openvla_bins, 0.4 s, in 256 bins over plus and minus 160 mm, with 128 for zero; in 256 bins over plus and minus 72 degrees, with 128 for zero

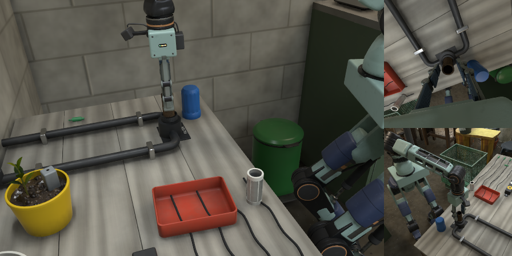R -63 -79 897, 5 86 51, -12 -51 85, 51. Base. Camera 497, -5 -86 -51

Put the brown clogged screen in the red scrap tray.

128 128 128 128 128 128 0 128 128 128
